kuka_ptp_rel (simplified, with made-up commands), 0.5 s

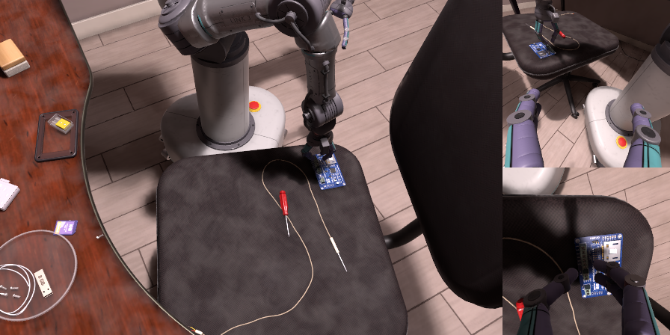R joints 124 3 -5 113 36 -9 -71, 313 -210 533, 8 4 -100, 86 50 9, 15, tips 0 -14 96, 8 12 97, -8 12 97. L joints 120 40 23 114 17 -41 -41, 255 81 621, -24 -83 -50, -97 24 5, 83, tips 0 50 96, 8 -49 97, -8 -49 97. Torso joints 21. Camera 337 -774 1344, -17 51 -85, 95 31 0

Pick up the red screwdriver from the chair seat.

R: PTP_REL {A1 2.47, A2 -2.01, A3 -2.80, A4 1.36, A5 4.85, A6 -3.15, A7 -4.37}
R: GRIP(17.1)
R: SET_thumb({thumb_x 0.0, thumb_y -2.0, thumb_z 0.0})
R: SET_index({index_x 0.0, index_y 3.2, index_z 0.0})
R: SET_middle({middle_x 0.0, middle_y 3.2, middle_z 0.0})
L: PTP_REL {A1 0.05, A2 -0.01, A3 -0.01, A4 0.03, A5 0.01, A6 0.01, A7 0.03}
